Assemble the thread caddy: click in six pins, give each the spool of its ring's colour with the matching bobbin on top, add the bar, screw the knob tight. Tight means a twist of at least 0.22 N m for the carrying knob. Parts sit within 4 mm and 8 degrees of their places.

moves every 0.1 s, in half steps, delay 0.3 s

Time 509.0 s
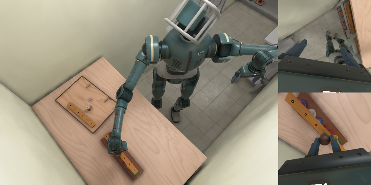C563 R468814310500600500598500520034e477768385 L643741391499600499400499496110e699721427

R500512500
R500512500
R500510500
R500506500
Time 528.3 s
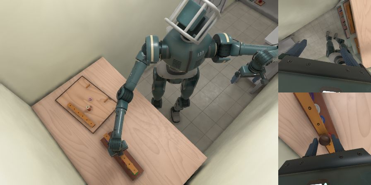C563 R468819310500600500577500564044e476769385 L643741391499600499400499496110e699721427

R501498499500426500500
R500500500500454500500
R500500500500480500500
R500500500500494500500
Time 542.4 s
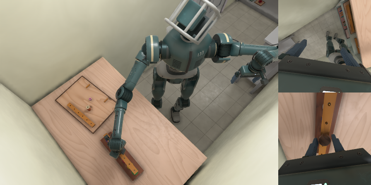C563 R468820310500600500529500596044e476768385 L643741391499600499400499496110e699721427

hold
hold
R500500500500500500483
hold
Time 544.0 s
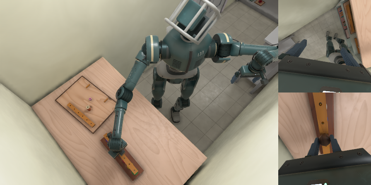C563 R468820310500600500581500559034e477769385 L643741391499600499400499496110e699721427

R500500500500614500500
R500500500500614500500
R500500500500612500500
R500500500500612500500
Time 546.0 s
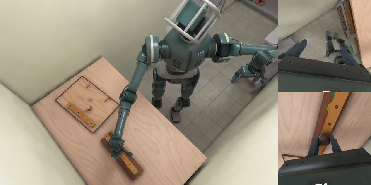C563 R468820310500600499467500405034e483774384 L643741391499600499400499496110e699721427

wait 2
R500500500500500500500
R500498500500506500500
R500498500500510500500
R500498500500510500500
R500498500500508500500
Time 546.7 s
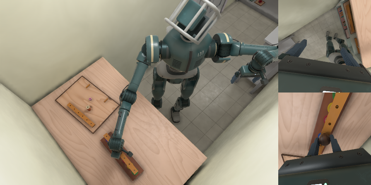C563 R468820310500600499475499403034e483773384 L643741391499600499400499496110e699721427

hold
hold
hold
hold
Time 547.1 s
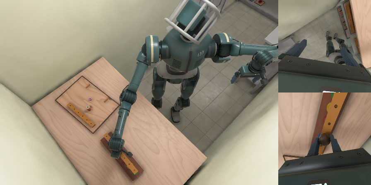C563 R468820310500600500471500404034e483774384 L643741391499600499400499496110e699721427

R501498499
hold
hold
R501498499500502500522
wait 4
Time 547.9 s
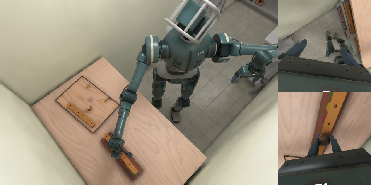C563 R468820310500600499470499405041e483773384 L643741391499600499400499496110e699721427

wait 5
R500502500
hold
hold
hold
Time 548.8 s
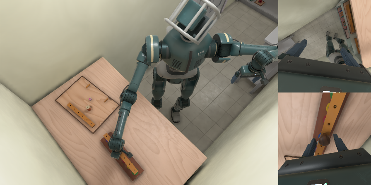C563 R468820310500600500469500405056e483773384 L643741391499600499400499496110e699721427

R500486500500500500514
R500470500
R500448500
R499432501
R499426501
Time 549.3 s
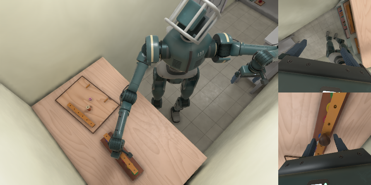C563 R469818310500600500469500405062e483773383 L643741391499600499400499496110e699721427

R500430500
R501446499
R500462500
R500482500
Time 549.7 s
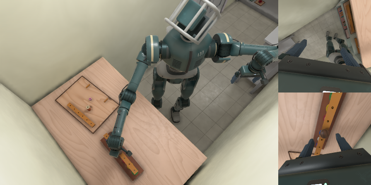C563 R468804310500600499469499405070e482768382 L643741391499600499400499496110e699721427

hold
hold
hold
hold
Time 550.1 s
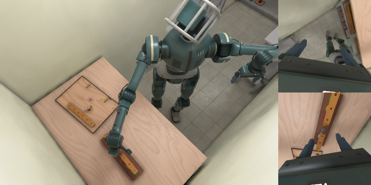C563 R468797310500600500469500405070e482765381 L643741391499600499400499496110e699721427

hold
hold
hold
hold
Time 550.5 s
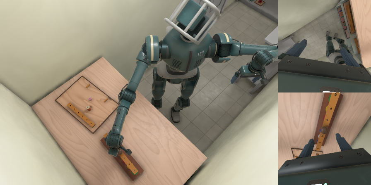C563 R468797310500600500469500405070e482765381 L643741391499600499400499496110e699721427

hold
hold
hold
hold
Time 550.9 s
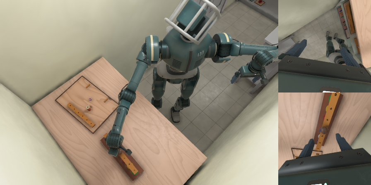C563 R468797310500600500469500405070e482765381 L643741391499600499400499496110e699721427

done
